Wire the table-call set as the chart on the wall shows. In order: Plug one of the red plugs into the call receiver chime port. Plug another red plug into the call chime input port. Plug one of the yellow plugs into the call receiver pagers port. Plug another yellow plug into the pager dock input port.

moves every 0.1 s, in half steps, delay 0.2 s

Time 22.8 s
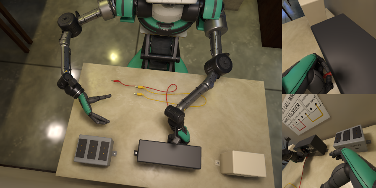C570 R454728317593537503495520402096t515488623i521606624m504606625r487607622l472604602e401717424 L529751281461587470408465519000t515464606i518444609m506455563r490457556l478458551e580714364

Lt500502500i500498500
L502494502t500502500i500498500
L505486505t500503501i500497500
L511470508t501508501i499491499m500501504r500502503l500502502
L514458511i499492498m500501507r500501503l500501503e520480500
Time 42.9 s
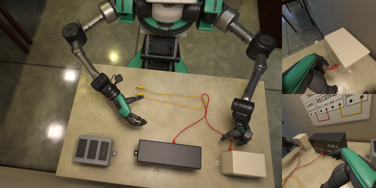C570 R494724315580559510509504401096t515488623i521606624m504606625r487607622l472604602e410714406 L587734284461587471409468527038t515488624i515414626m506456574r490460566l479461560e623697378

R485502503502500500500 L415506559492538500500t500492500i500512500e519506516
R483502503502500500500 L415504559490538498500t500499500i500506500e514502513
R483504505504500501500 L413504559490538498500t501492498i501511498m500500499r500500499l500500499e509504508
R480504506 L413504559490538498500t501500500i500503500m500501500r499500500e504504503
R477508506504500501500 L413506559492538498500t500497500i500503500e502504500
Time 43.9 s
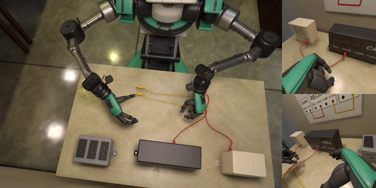C570 R484726317580558513509510401096t515488623i521606624m504606625r487607622l472604602e407714411 L540736316448584487449482584000t516463621i517445622m507457573r490459565l479461558e629698383

R481504504504500501500 L415504559490536498500l500500501e474496479
R481504504 L413504559490538498500i498492502e472492478
R483502505502500500500 L413504559490538498500
R485502503502500500500 L414504557490536500500
R487504504504500501500 L421510552492534500500
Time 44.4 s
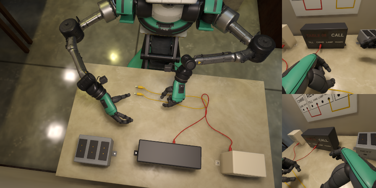C570 R478728319580558515509513401096t515488623i521606624m504606625r487607622l472604602e406715413 L516738333447585497482492598011t515472624i515434625m507457574r490460566l479461559e622698377

R489504502 L432516546492532498500
R491502502 L453526532494526499500e478508486
R493500503 L474532519496518499500e485510493
R498500502 L490528508496510501500e498512498
R498498502 L497518504498506502500
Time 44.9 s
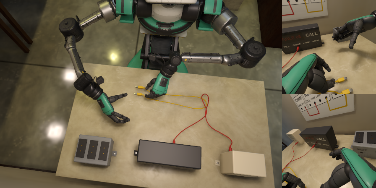C570 R475729319580558516509515402096t515488623i521606624m504606625r487607622l472604602e405715414 L498743345449586506510499600012t515472624i515434625m507457574r490460566l479461559e612700371

R498502502502500500500 L500512500
hold
hold
hold
L487508506
L474516509
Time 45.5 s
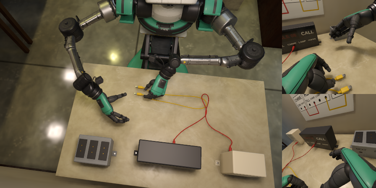C570 R474729320580558517509516402096t515488623i521606624m504606625r487607622l472604602e405715415 L497746345449586507514500599012t515472624i515434625m507457574r490460566l479461559e612702371

R500500500 L469526510500498500500
L474532507
L483526505
L493516503
L500508502
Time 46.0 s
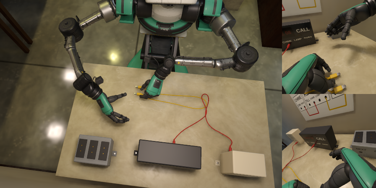C570 R474729320580558517509516402096t515488623i521606624m504606625r487607622l472604602e405715415 L492752347449586507513500599012t515472624i515434625m507457574r490460566l479461559e605705368

hold
hold
hold
L500502500
L500504498
L500508498
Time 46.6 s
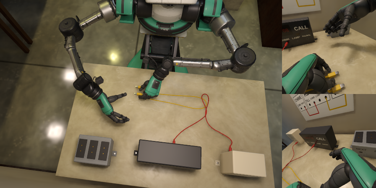C570 R475729320580558517509516402096t515488623i521606624m504606625r487607622l472604602e405715415 L491754348449586507513500599012t515472624i515434625m507457574r490460566l479461559e605707368

L500508498
L500508500
L500508500
L500500500
hold
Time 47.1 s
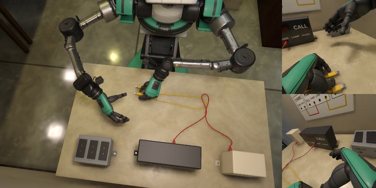C570 R475729320580558517509516402096t515488623i521606624m504606625r487607622l472604602e405715415 L491756347449586507513500599011t515472624i515434625m507457574r490460566l479461559e605708368

hold
hold
Lt499500501
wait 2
L500500502
L500498502
hold
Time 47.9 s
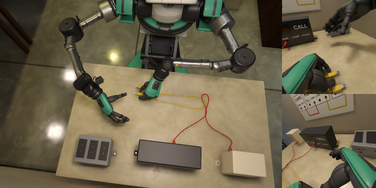C570 R475729320580558517509516402096t515488623i521606624m504606625r487607622l472604602e405715415 L491756347449586507513500599011t515471625i515434625m507457574r490460566l479461559e605708368

Lt499501500
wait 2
Lt500493499i500504500
Li500505500
Li501505500
Lt501496500i501505500
Lt500497500i500505500
Lt500497500
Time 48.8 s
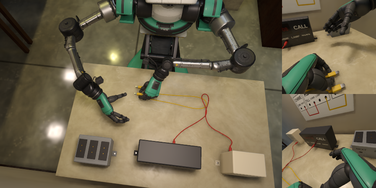C570 R475729320580558517509516402096t515488623i521606624m504606625r487607622l472604602e405715415 L491756347449586507513500599003t515466624i515439626m507457574r490460566l479461559e605708368

Lt500494498i501508497
Lt502484494i503517493m500500497r500500497l500500498
Lt503475489i505525488l501500497
Lt503475489m500500497r500500497
Lt503474489i505525489m500500497r500500497l501499497
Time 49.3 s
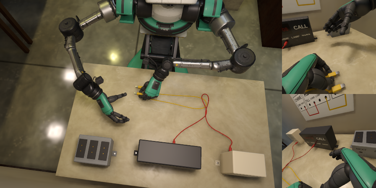C570 R475729320580558517509516402096t515488623i521606624m504606625r487607622l472604602e405715415 L491756347449586507513500599000t515464624i516442625m507457573r490460565l479461559e605708368

Lt503475489i505525488m500500497
Lm500500497r500500497l500500498
Lm500500497r500500497l500500498
hold
L500496500m500500497r500499497l500499498
L500488500502498500500
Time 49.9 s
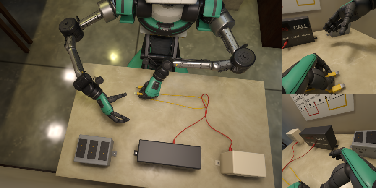C570 R475729320580558517509516402096t515488623i521606624m504606625r487607622l472604602e405715415 L491756347449586507513500599000t515463624i516443625m507456567r490460560l479460554e605708368

L502478498507494505500
L504466491514486511500m500499498r500499499l500499499
L508458481521478516500
L512458468528472522500
L517462456536466527500r499499499e521502508
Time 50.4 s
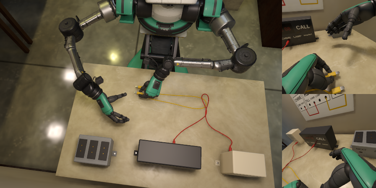C570 R475729320580558517509516402096t515488623i521606624m504606625r487607622l472604602e405715415 L491751346445583508508495600000t515463624i516443625m507456564r490459557l478459552e605707368

L518468450539462532500e520506510
L520474447539462532500e519512510
L520482447541462532500e513516507
L520490449541460532500e511520506
L516494448541460532500e507520505
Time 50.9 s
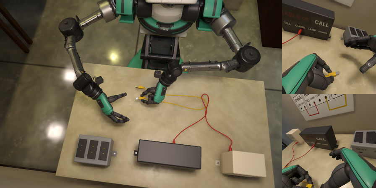C570 R474729320580558516509516402096t515488623i521606624m504606625r487607622l472604602e405715415 L494741335423562511482462591000t515463624i516443625m507455563r490458556l478458551e610708370

L516500448539460532500
L518508450539460532500
L518512450541460532500
L516516450541460532500
L515522452541460530500
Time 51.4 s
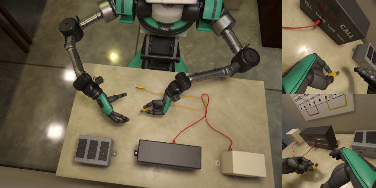C570 R474729320580558516509516402096t515488623i521606624m504606625r487607622l472604602e405715415 L498739320406534497471425559000t515463624i516443625m507455563r490458556l478458551e613715372

L513528452539462530500
L511530451535464529500e492522500
L506530456532468526500e488518498
L503526464525474519500
L501518474516484511500
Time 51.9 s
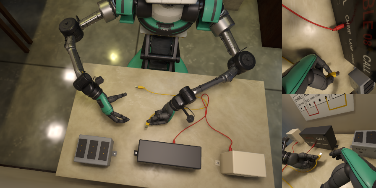C570 R475729320580558517509516402096t515488623i521606624m504606625r487607622l472604602e405715415 L502745305405512470482403516000t515463624i516443625m507455563r490458556l478458551e611722372

L499508485509492508500
L499504494
L500502498500498500500
hold
L500498502
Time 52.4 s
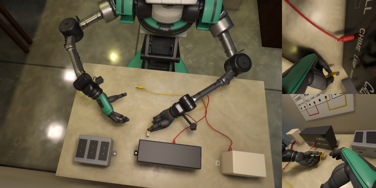C570 R475729320580558517509516402096t515488623i521606624m504606625r487607622l472604602e405715414 L502749298409507459492400500000t515463624i516443625m507455563r490458556l478458551e608725372

L500498498
L502498490504500503500
L501498482507500503500
L501500476509500504500
L500498478507498503500
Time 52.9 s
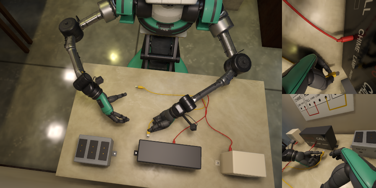C570 R475729320580558517509516402096t515488623i521606624m504606625r487607622l472604602e405715414 L502749297409507458493400499000t515463624i516443625m507455563r490458556l478458551e608725372

L501500484
L500498490
hold
Lt505475489r500499500
hold
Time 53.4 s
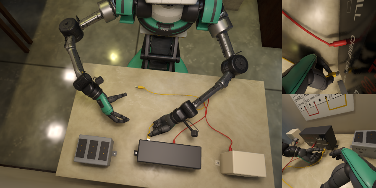C570 R475729320580558517509516402096t515488623i521606624m504606625r487607622l472604602e405715414 L502749292409507458495400494000t515463624i516443625m507455563r490458556l478458551e604725370

hold
L500500498
L499500494502502500500
L498502491
L498500491
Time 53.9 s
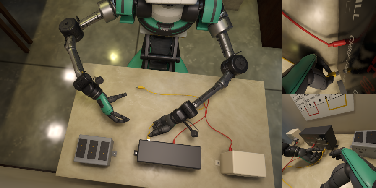C570 R475729320580558517509516402096t515488623i521606624m504606625r487607622l472604602e405715414 L502749292410507458495400494000t515463624i516443625m507455563r490457556l478458551e604725370

L499500494
L499498494
L501500494
L501500496
hold
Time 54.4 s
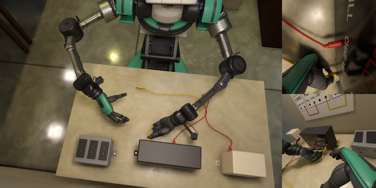C570 R475729320580558517509516402096t515488623i521606624m504606625r487607622l472604602e405715414 L502749290409507459495400493000t515463624i516443625m507455563r490457556l478458551e602725369

hold
L497498493
L496496489t506466482i507533481
L496494487t507464480i508535479
L497494485i508536479
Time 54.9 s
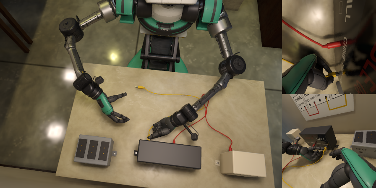C570 R475729320580558517509516402096t515488623i521606624m504606625r487607622l472604602e405715414 L502749289409508459495400493000t514463624i516442625m507455563r490457556l478458551e601725369

hold
hold
hold
L498494489
L498492487
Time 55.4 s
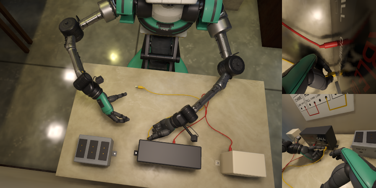C570 R475729320580558516509516402096t515488623i521606624m504606625r487607622l472604602e405715414 L502749288409508459495400493000t514461623i516442625m507455563r490457556l478458551e600725369

L499492484
L498492481
L496492481t509467482i508538478
L496492481
Lt508468482
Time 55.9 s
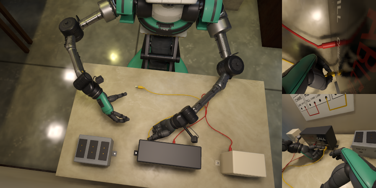C570 R475729320580558516509515402096t515488623i521606624m504606625r487607622l472604602e405715415 L502748287409508460494400492000t512460622i516440626m507455563r490457556l478458551e599725368

hold
hold
L497494493t506475488i506531485
L499494496t502491497i502511497
L499494496t500501500i500499500
L501494496t500501500i500499500
